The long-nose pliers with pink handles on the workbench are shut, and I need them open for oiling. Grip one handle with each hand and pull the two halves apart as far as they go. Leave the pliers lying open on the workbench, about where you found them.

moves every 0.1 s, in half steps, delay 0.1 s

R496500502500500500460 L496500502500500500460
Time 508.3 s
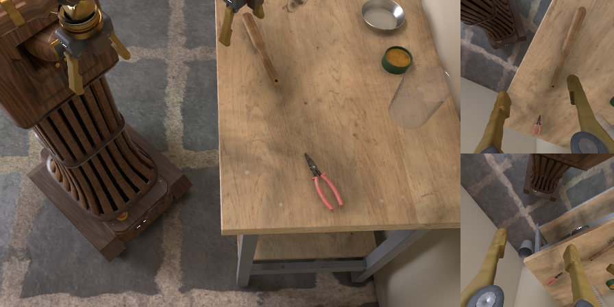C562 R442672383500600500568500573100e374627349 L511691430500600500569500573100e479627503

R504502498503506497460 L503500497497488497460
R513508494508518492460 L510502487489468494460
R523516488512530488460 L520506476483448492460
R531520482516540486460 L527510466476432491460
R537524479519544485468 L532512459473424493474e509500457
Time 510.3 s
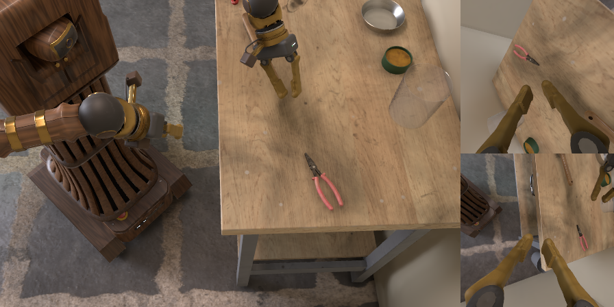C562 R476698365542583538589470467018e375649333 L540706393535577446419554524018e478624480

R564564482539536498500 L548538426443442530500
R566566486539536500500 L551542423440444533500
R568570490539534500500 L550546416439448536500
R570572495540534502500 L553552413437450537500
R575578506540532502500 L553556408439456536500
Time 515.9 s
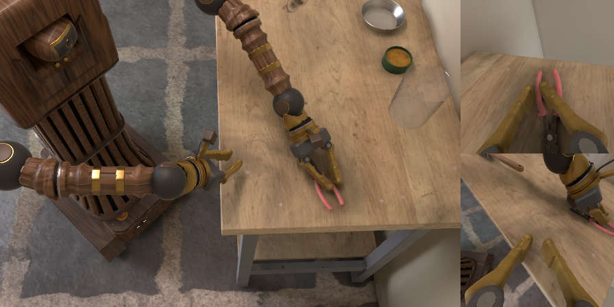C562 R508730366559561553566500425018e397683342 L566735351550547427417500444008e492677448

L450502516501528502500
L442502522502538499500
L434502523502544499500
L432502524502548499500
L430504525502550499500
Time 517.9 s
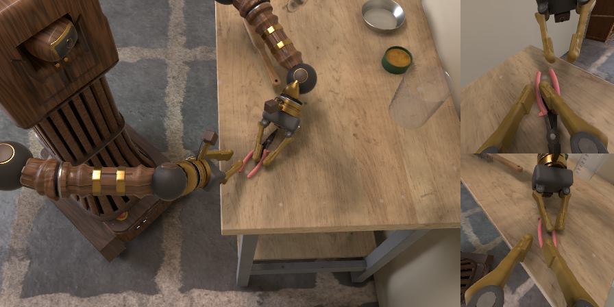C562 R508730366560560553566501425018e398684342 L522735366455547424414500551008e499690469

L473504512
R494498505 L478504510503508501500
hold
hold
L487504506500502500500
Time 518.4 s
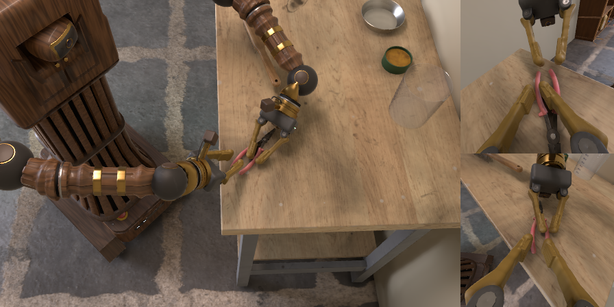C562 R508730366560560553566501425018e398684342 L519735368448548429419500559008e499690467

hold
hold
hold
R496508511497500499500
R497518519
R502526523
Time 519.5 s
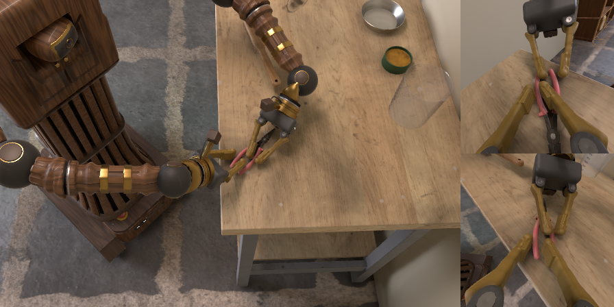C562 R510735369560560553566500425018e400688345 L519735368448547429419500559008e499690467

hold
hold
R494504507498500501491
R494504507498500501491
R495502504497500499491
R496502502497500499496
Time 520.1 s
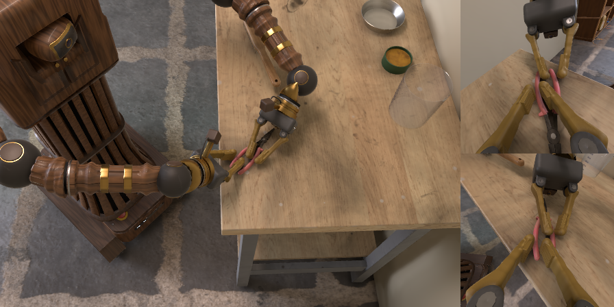C562 R510736369560560553566500425010e400687345 L518735368448547429419500559008e499690467

hold
R495502502500500500497
R495502504500500500497
R495502504500500500497
R495502504498502501497
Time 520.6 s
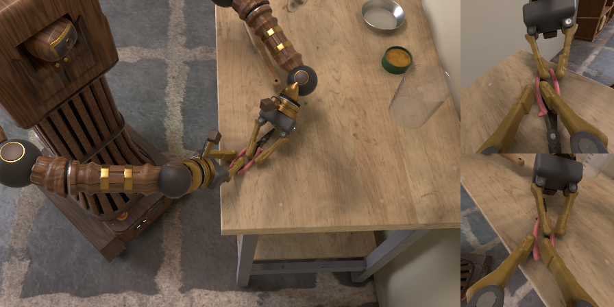C562 R510736369560560553567500425009e400688345 L518735368448547429419500559008e499690467

R495502504498502501497
hold
hold
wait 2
R494502505497506499500 L496504502502492499500
R492502508497510499500 L502504499502484499500
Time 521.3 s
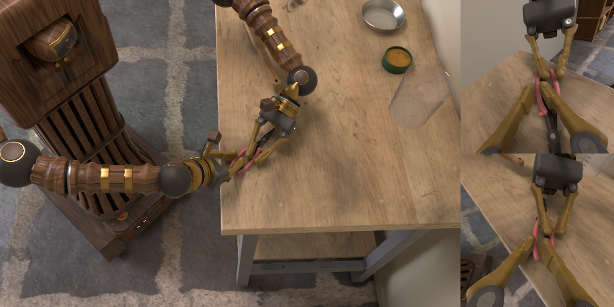C562 R510736369560560553566500425009e400688345 L518735368448547429419500559008e499690467

R490502511497514499500e502498504 L508504499502474499500
R489502514500516500500e506494504 L513504499502468499500
R488502516500518500500e505492502 L516504497500466500500
R488502516500520500500 L517504499500464500500
R488502516498520501500 L520504500500464500500
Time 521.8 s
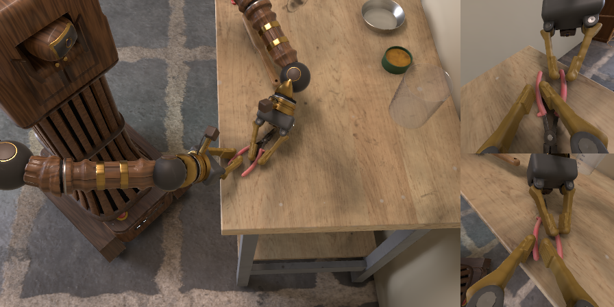C562 R509736371565560547559499419009e397682342 L521735366462547421410500543008e501688475

R489502516498518501500 L518504501502466499500
R491502515498516501500 L516504502502470499500
R492502512500512500500 L512504503502476499500
R493502510
L504504505
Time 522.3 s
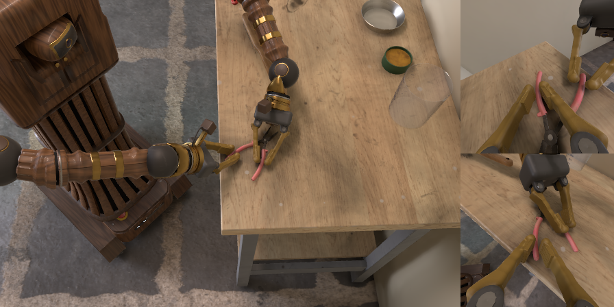C562 R508736373570560539549499413009e396676341 L524735366479547414403500524008e501685481

hold
hold
R496496506498500501529
R497490503499500498500
R497482503
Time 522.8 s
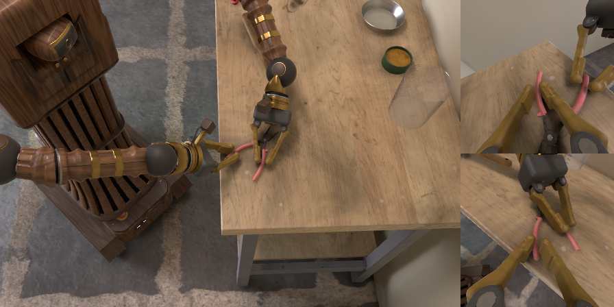C562 R508735373570560539549499413018e396675341 L525735366480547414403500522008e501685481

R495472502 L500504504502498499500
R486448498 L503504501502492499500
R470424491 L508504499502484499500
R448404482 L514504496502474499500
R430396474 L519504494502464499500
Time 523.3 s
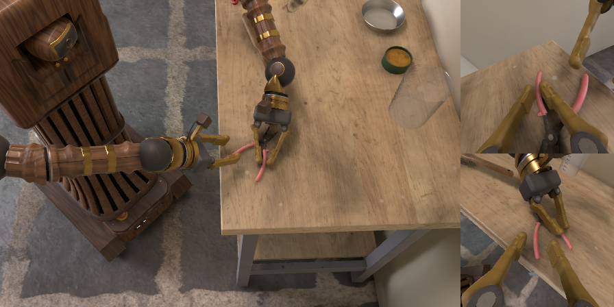C562 R505727372571559538548499413038e394670340 L526735365485547413402500517008e501685481

R417406471 L523504492500458500500
R417422476 L526504490500454500500
R438452484 L528504490500454500500
R466476493 L532504488502454499500
L535504489502454499500
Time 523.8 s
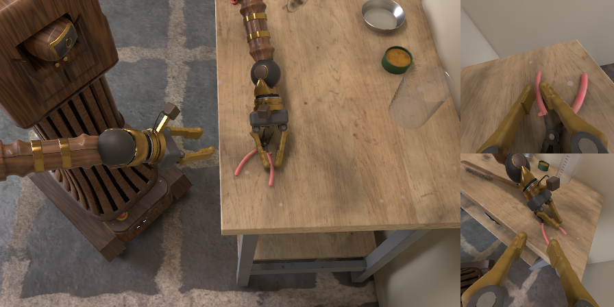C562 R490711366571559538548499412038e378655332 L531735363513547413401500485008e501675479

L539504489502452499500
L542504492500452500500e476464401
L547506492500452500500e470470397
L554506493500452500500e466482395
L562506492502452499500
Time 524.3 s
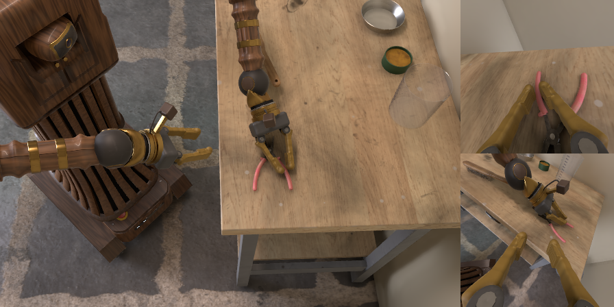C562 R490711366571559539549499413038e377656332 L539735361538547420410500457008e498665468

L574506493502452499500
L584506493502452499500
R499498503 L591508497502458499500
L589508498502464499500
L577508501503472501500
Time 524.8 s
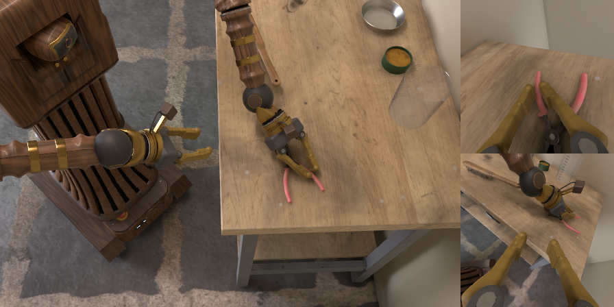C562 R490711366571559539549499413038e377656332 L556735359561548437428500431008e491661451

L563510503501480502500
L546510506500486500500
L532508508500490500500
L516508511
hold
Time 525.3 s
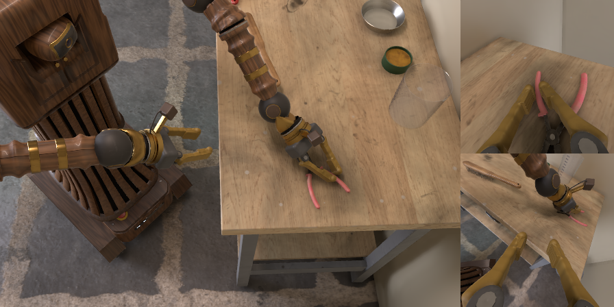C562 R490711366571559539549499413038e377655332 L568735357567549444436500423008e485668438

hold
hold
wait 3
R498500505
hold
hold
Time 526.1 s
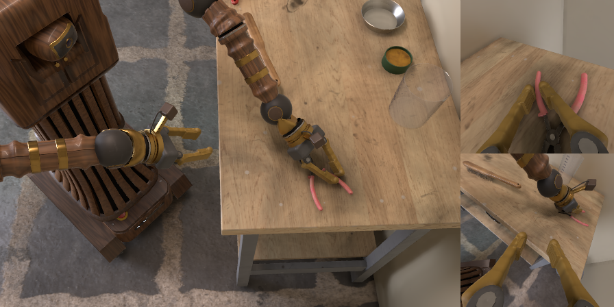C562 R490711366571559539549499413038e377656332 L568735356568548445437500423008e485669438

hold
hold
L492502521503498501530
L492496521503496501500
L492488521
L493476523
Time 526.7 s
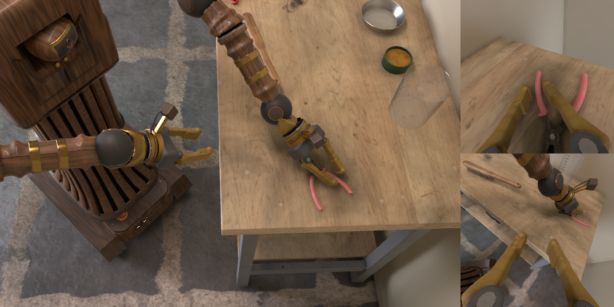C562 R490711366571559539549499413038e377656332 L568735356568549445437501422030e484668437

L490454531
L485432540
L483410551
L488404562500500500500
L498414569
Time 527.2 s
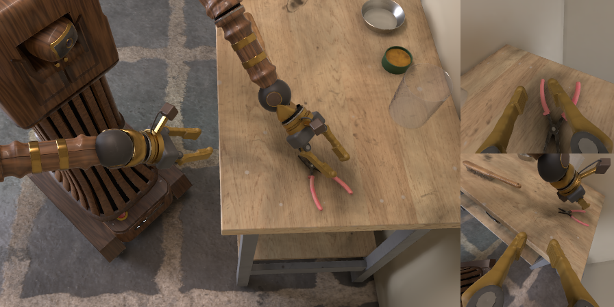C562 R490711366571559539549499413038e378656332 L566720360568548445437501422038e483653442

L506432567
L507460550
L503480531
hold
hold
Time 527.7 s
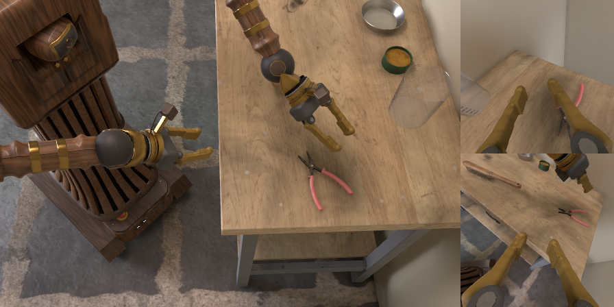C562 R490711366571559539549499413038e377656332 L567710367568548445437501423038e483644449

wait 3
L499504512
R496496506 L499504513
hold
L499504513
L499504512
hold
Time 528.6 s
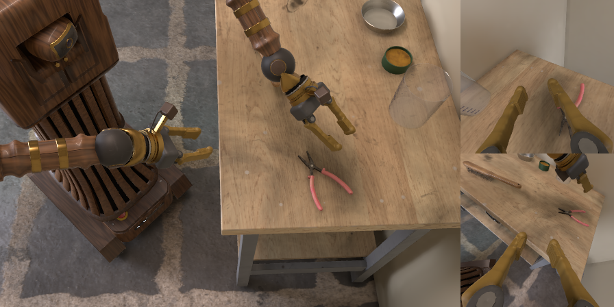C562 R490711366571559539549499413038e377655332 L567711368568549445437501423038e483644450

hold
hold
hold
hold
hold
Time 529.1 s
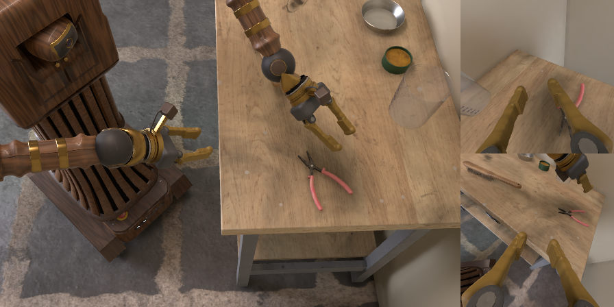C562 R490711366571559539549499413038e377655332 L568711368568549445437501423038e483644450

hold
hold
hold
hold
hold
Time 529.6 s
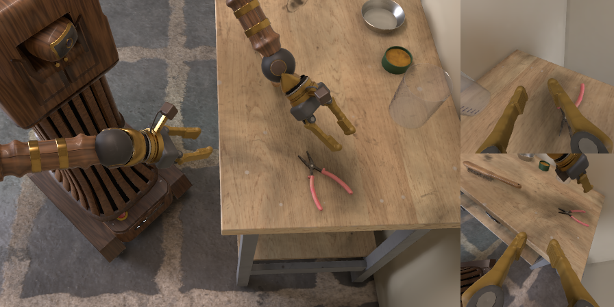C562 R490711366571559539549499413038e377655332 L568711368568549445437501423038e483644450

done
